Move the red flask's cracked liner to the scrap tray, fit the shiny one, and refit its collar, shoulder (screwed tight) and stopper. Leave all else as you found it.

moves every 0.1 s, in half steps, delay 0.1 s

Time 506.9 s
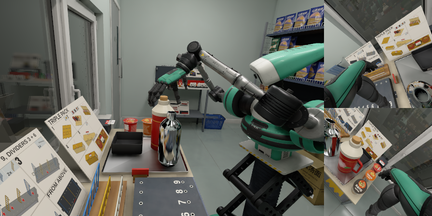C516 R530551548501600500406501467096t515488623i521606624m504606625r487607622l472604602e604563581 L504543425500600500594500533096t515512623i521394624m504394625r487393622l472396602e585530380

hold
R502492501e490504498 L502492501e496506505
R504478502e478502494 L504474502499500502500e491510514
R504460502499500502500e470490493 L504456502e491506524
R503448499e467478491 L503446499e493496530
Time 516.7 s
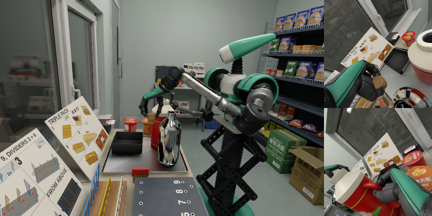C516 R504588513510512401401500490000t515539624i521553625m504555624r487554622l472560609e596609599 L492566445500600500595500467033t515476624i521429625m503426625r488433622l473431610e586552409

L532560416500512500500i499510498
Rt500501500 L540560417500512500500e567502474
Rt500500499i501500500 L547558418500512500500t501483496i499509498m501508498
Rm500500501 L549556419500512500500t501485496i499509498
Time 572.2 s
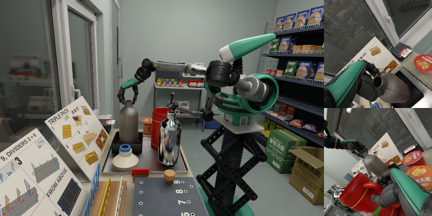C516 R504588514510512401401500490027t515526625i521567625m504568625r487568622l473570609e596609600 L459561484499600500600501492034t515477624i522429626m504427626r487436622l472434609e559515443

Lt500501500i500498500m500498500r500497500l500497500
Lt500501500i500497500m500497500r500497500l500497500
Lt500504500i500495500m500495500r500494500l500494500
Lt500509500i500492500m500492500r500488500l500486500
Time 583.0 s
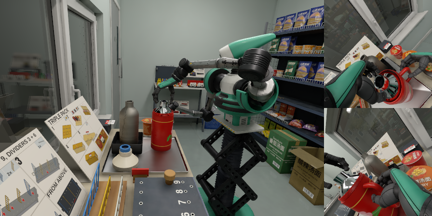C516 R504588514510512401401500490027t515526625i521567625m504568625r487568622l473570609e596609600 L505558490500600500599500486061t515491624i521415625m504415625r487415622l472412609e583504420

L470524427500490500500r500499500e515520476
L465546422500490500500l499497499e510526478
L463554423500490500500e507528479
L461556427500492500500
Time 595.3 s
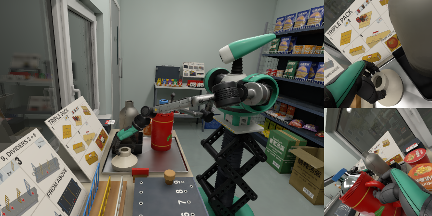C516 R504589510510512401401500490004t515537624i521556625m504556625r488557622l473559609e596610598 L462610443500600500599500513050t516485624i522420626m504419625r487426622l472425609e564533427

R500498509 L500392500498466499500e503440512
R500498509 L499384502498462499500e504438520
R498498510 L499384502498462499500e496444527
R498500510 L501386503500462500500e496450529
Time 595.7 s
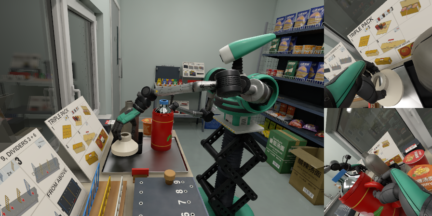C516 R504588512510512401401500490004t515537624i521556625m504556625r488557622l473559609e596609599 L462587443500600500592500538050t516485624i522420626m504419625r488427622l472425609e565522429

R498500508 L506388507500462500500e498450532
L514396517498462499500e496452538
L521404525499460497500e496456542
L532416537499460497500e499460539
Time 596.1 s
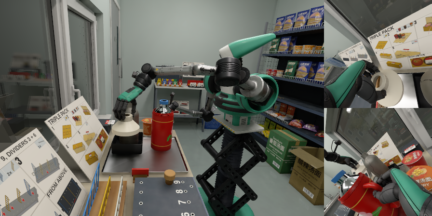C516 R504588513510512401401500490004t515537624i521556625m504556625r488557622l473559609e596609600 L463564444499600500578501562050t516485624i522420626m504419625r488427622l472425609e565511435

L542426548500462500500e504458535
L554436560500462500500e507454536
L563444569499462497500
L569452576499462497500
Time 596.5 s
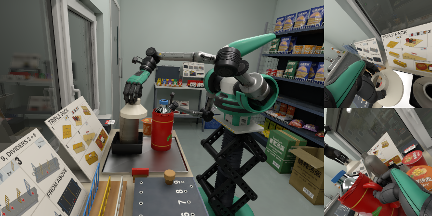C516 R504588513510512401401500490004t515537624i521556625m504556625r488557622l473559609e596609600 L471548454499600500557500582050t516485624i522420626m504419625r488427622l472425609e566502442

L569458580499462497500
L570460581501462498500
Rl499499500 L572460582501462498500e506470549
L572462582499462497500e505472555
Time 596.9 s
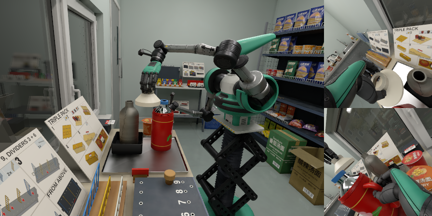C516 R504588513510512401401500490004t515537624i521556625m504556625r488557622l473560609e596609600 L486539470499600500532500595050t516485624i522420626m504419625r488427622l472425609e568495450

L570468578499462497500e503480554
L559490567501462498500e497492545
Rl501500500 L546518552501460498500e493500539
R500498500 L527556532502460496500e483514527
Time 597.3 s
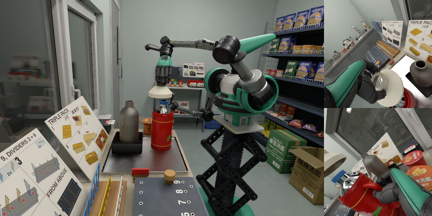C516 R504588513510512401401500490004t515537624i521556625m504556625r488557622l472559609e596609600 L500533486499600499504501600050t516485624i522420626m504419625r488427622l472425609e569490460

L513584515502462496500e474528514
Rl500499499 L505588504501468498500e473534505
L502572501501476498500e477530502
L502540501501488498500
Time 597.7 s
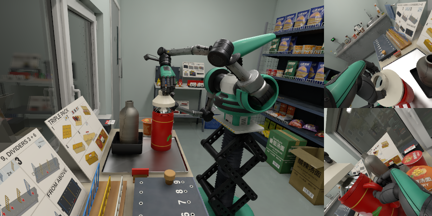C516 R504588513510512401401500490004t515537624i521556625m504556625r488557622l473559609e596609600 L503548491500600500476500597050t516485624i522420626m504419625r488427622l472425609e564495464

L502512501500496500500
hold
Rl500500501
hold
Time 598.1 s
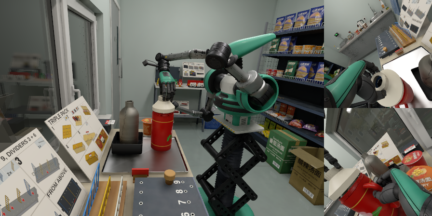C516 R504588513510512401401500490005t515537624i521556625m504556625r488557622l472559609e596609600 L504553491500600500471500596050t516485624i522420626m504419625r488427622l472425609e563497464

L497502501t504456485r500503499
Rl500499500 L497506503
L498512504
L499514502
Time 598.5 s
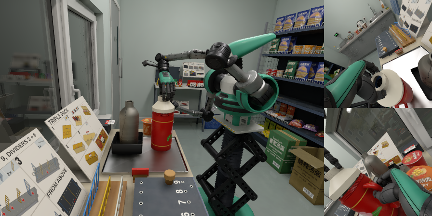C516 R504588513510512401401500490005t515537624i521556625m504556625r488557622l472559610e596609600 L503554491500600500471500596050t516485624i522420626m504419625r487428621l472425609e562497465

Rl500499499 L500514500
L501512498500504500500
L500508500500528500500
L499508502500554500500
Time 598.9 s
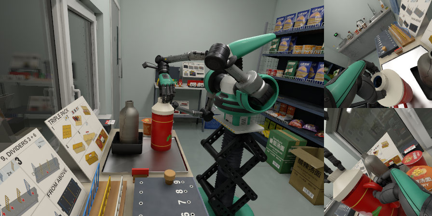C516 R504588513510512401401500490005t515537624i521556625m504556625r488557622l472559609e596609600 L503556491500600500472500596050t516485624i522420625m504419625r487428621l472425609e562498464

L499508502501580498500e527474455
Rt500501500 L500508504501598498500e537472440
L502508505501606498500e541480426
L503508503501608498500e541494416
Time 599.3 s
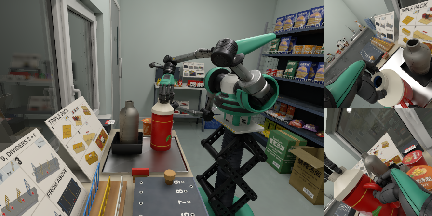C516 R504588513510512401401500490005t515536625i521556625m504556625r488557622l472558609e596609600 L503556491500600500525500597050t517485624i522420625m503419625r487428621l472425609e567493455

L503508503500608500500e542506409
Rt500502499 L505508504500608500500e542518405
Rl500501500 L505506504501608498500e539532406
L505506504501608498500
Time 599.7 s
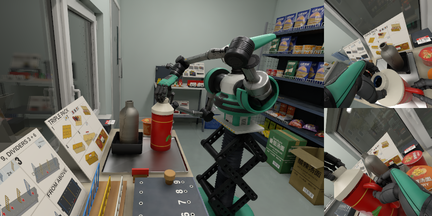C516 R504588513510512401401500490005t515536625i521556625m504556625r488557622l472558609e596609600 L504556492500600500580500560050t517485624i522420625m503419625r487428621l472425609e576494437

L505508503500608500500
L506508501502608501500t501456485i498529493e527560431
L505506498503606499500
L503506499501602498500e493578462
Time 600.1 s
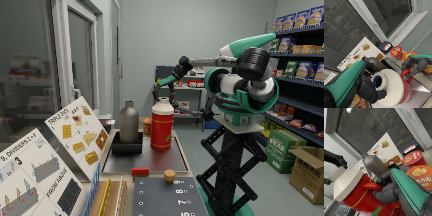C516 R504588513510512401401500490004t515537624i521556625m504556625r488557622l472559609e596609600 L505557492500600499599500485050t517485624i522420625m503419625r487428621l472425609e583504420

Rt501502500 L503506499500602500500
L502506496501602498500
L503506495503604499500
L502506496503608499500
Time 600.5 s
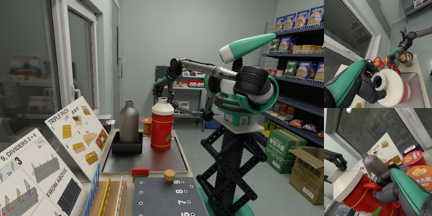C516 R504588513510512401401500490005t515537624i521556625m504556625r488557622l472559609e596609600 L505557491500600499563499422050t516485624i520420625m503419625r487428621l472425609e579519416

L501506498501608498500e435526554
L499506497501608498500t500462489i500525495m502514497r501502500
L499506497500608500500t500483497i500511499m501506499r500501500
Rt499502499 L499506497500606500500t500501500i499500500m500499500r500499500e439506589
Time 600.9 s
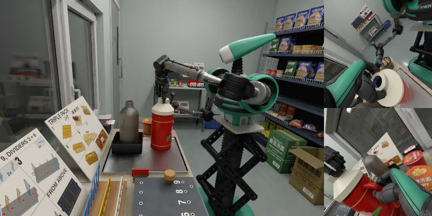C516 R504588513510512401401500490004t516537625i521556625m504556625r488557622l472559609e596609600 L505557490500600500481500402050t516485624i521420625m503419625r487428621l472425609e567525426

L498504499499572497500t500501500i499499500l500499500
L500504500499532497500t500501500i500498500m500498500r500498500l500497500
Lt499501500i500498500m500498500r500497500l500496500
Lt499503500i500496500m500495500r500494500l500494500
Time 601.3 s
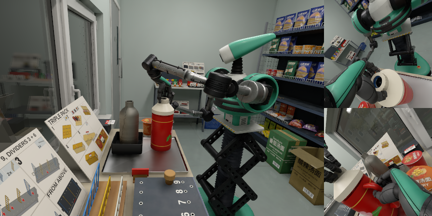C516 R504588513510512401401500490004t515538624i521556625m504556625r488557622l472559609e596609600 L505558490500600500435500424055t517488624i520418625m503417625r487427621l472424609e558526439

Lt499510499i500492500m500492500r500487500l500489500
Rt500501500 Lt499507500i500494500m501494500
Lt499502500i501499500m501499500
L500500500500470500500t499502500i501499500m501499500r501495500l501497499
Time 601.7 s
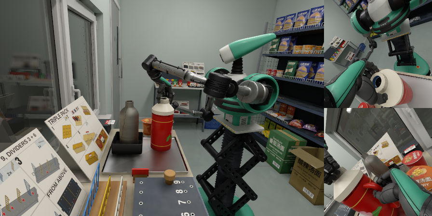C516 R504588513510512401401500490003t515538624i521556625m504556625r488557622l472559609e596609600 L505558490500600500434500425070t516495624i520411626m503410625r487415622l472412609e558526439

Rt500501500 L502498501499426502500t500501500m501500500l500497499e541498431
L504498500499396502500i500499500m500499500l500497499
L504496502502388501500r500499500e571484414
L503494503502386501500
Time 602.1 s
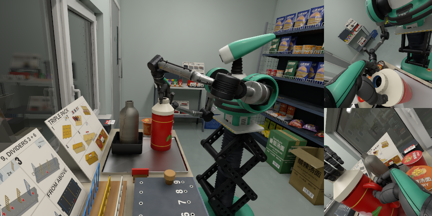C516 R504588513510512401401500490004t515538624i521556625m504556625r488557622l472559609e596609600 L505558490500600498474498404071t515496624i521410626m504410625r488410622l472408608e565526428

L502496505502386501500
L501498507502390501500e560462461
Rt499500500 L499498506502398501500e550440483
L500498504501402503500
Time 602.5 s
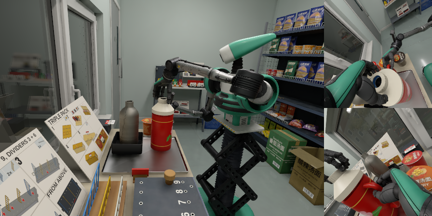C516 R504588513510512401401500490003t515538624i521556625m504556625r488557622l472559609e596609600 L505557491501600499553499415072t515497624i521410626m504410625r488410622l472408608e578519416

Rl500499501 L498498504501402503500
L498500504501400503500e504436535
Rt501500500l500499500 L497500503499394502500
L497498503498390499500e475434574
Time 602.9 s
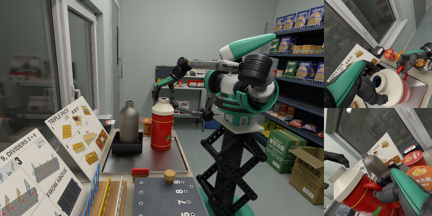C516 R504588513510512401401500490004t514538624i521556625m504556625r488557622l472559610e596609600 L505557492501600500596499471072t515497624i521410626m504410625r488410622l472408608e583506419

L495498502498388499500
L494498499497386501500e456454599
L496498500497386501500
L496500498497386501500e455484602
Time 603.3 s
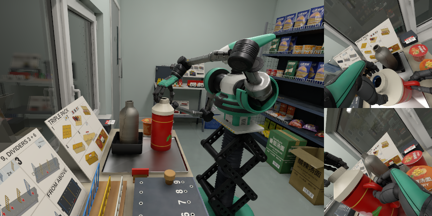C516 R504588513510512401401500490004t515537625i521556625m504556625r488557622l472559609e596609600 L504557492501600501586499550072t515497624i521410626m504410625r488410622l472408608e576494436

L496502498498386499500
L497500497498388499500e457510593
L499500497498388499500e462518586
L499498497498388499500t500496500i500502500m500503500r500503500l500505501
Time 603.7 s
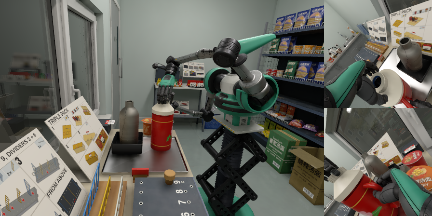C516 R504588513510512401401500490004t515537625i521556625m504556625r488557622l472559609e596609600 L503557491500600501521499598072t515497624i521410626m504410625r488410622l472408608e567494456

L502500496499388497500t500491500i500508500m500508500r500508500l500511501e461542561
L503502495499396497500t500487500i500511500m500512500r500512500l500514501e478524562
L501500498498434499500t500488500i500511500m500512500r500512500l500512500e493508548
L500496500500476500500t500494500i500511500m500512500r500511500l500504500
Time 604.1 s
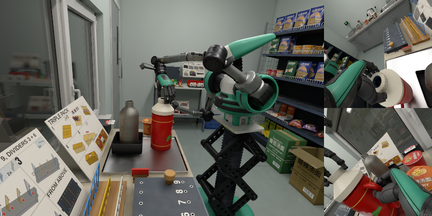C516 R504588513510512401401500490004t515537625i521556625m504556625r488557622l472559609e596609600 L503557491500600500450500587061t515491624i521415626m504415625r488415622l472417609e560500470

Lt501485498i499506499m500504499r500501500l500498500
Lt504467493i499513498m500507498
L500500500500508500500t506453485i499520495m500510496
L501500503500546500500t505458486i499523495m501513496e506492472
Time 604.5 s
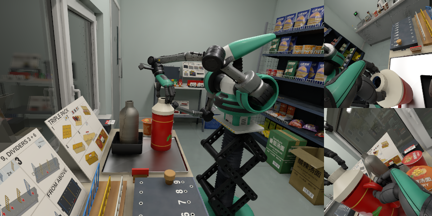C516 R504588513510512401401500490004t515537625i521556625m504556625r488557622l472559609e596609600 L503557490500600500434500576051t515486624i521420626m504418626r488424622l472421609e560500472

L503500503500588500500t504456485i499527494m501519496r500504500l500504500
L503498503502608501500t502458485i499528494m501519496
Rt499501500 L501500503502612501500r500504500
L501500503500614500500t501457484r500506499
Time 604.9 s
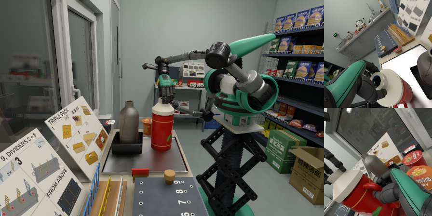C516 R504588513510512401401500490005t515537625i521556625m504556625r488557622l472559609e596609600 L503557491500600500482500598049t518483624i521420626m503418626r487424622l472424609e564495464

L503500503500612500500
Rt500501499 L503502503502612501500e544488410
L504500502502612501500
L504502502502612501500e546518400
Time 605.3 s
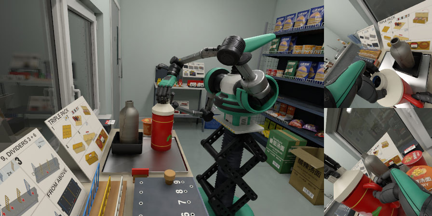C516 R504588513510512401401500490005t515537625i521556625m504556625r488557622l472559609e596609600 L504558492500600500561500579049t518484624i521420626m502419626r487426622l472425609e572491448

L504502502502612501500t499456484r501505499
Rt500501500 L504500500503612499500e540550404
L504500500501612498500
L504500500502606501500
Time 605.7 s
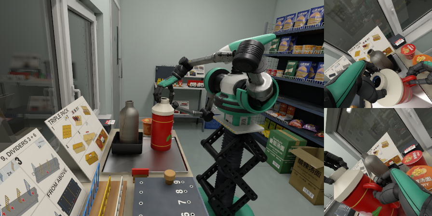C516 R504588513510512401401500490005t515537624i521556625m504556625r488557622l472559609e596609600 L505558492500600499600500509049t517484625i521420626m502419626r487426622l472425609e581498427

L503500497503600499500
Rt500502500 L502500496503600499500e486588463
L501498498503602499500t499456484m503518496e465602481
L500500496500604500500
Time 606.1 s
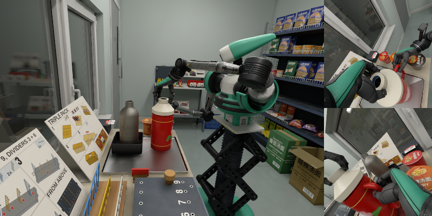C516 R504588513510512401401500490005t515537624i521556625m504556625r488557622l472559609e596609600 L505558492500600499578499437049t517484625i521420626m502419626r487426622l472425609e582513416

Rt501502499 L500500496500608500500
L500498496501612498500
L499498497501614498500
L499500497500614500500t498476495i499514498m501510498r500503499e426510583
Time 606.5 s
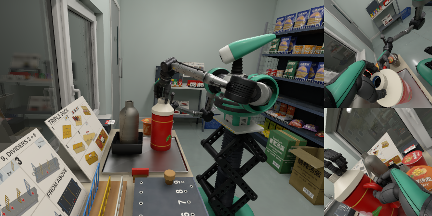C516 R504588513510512401401500490004t515538624i521556625m504556625r488557622l472559609e596609600 L506558491500600500511500401049t516484625i522420626m504418626r487426622l472425609e571527420

L499500497500614500500t501500500i499500500m500501500r500501500
L500498500498590499500t500501500i500499500m500499500r500499500l500499500
L502498501498546499500t500501500i500498500m500498500r500498500l500498500
Rt500501500 Lt499500500i500498500m500497500r500497500l500497500
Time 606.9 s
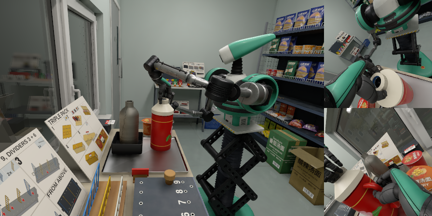C516 R504588513510512401401500490004t515538624i521556625m504556625r488557622l472559609e596610600 L505558490500600501439501421053t518487625i521419626m504418626r487426622l472425609e558529437

L501500498t499501500i500497500m500497500r500497500l500496500
Lt498509499i500492500m500492500r500490500l500489500
Rt499501500 Lt497511499i500492500r500489500l501491500
L499500502498500499500t498506499i500496499m500497499
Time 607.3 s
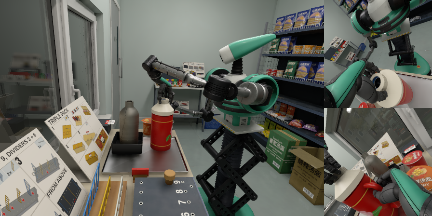C516 R504588513510512401401500490004t515538624i521556625m504556625r488557622l472559609e596610600 L505558490500600501434500425061t517490625i521415626m504413626r487420622l472418610e558529438

L500500500498492499500t499503500i500498499m500498499r500494500l500495499
L500498500498454499500m500500499l500495499e526496459
Rt500501500 L500498500500412500500t500500501i500499500
L502496501502392501500m500501500e563494410
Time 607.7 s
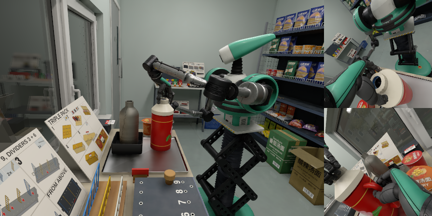C516 R504588513510512401401500490004t515538624i521556625m504556625r488557622l472559609e596609600 L505558491500600499445500416073t515497624i521410625m504409625r487410622l472409609e559529435

Rt500501500 L504498502502386501500t500499500
L503496503502386501500e572474430
L502496505502388501500
L501498507501392503500
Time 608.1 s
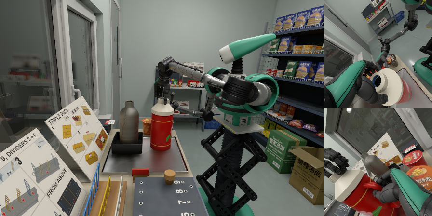C516 R504588513510512401401500490004t515538625i521556625m504556625r488557622l472559609e596609600 L505558491501600499523499403072t515496624i521410625m504410625r487409622l473409609e573526419

L499500506501394503500
L498498504502396501500e520448505
L498498504500398500500
Rl501500500 L497500505499396502500
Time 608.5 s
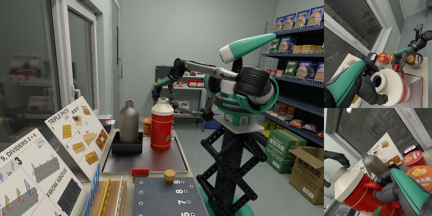C516 R504588513510512401401500490004t515538625i521556625m504556625r488557622l472559609e596609600 L505558492501600500585499447072t515496624i521410625m504410625r487409622l473409609e581516415

L496498505499390502500e470440559
L495500502499386502500
Rt500500499 L494498499497386501500
Rt501500499 L494500499498388499500e451462596
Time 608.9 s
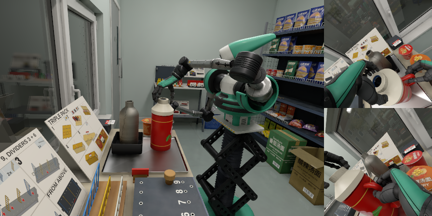C516 R504588513510512401401500490004t515538625i521556625m504556625r488557622l473559609e596609600 L504558492500600501597499524072t515496624i521410625m504410625r487409622l473409609e576505426

Rl499499500 L495500497498386499500
L496500498496386500500e457482602
Rt500500501 L499500497496388498500e464488602
Rt500503499i500498499m500499499 L499498497498388499500e468500593
